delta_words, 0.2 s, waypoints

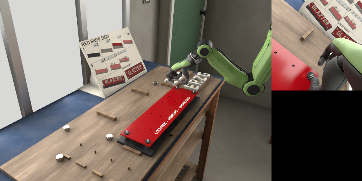R 211 504 1068, 0 100 0, -89 0 46, 18, tips 17 24 107, 17 70 108, 7 44 74, -10 40 66. Base. Camera 579, 0 45 89, 100 -1 0

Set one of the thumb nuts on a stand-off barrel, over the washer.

R up 23 tipaway 0 close 1t500500500i500500500m500500500r500500499
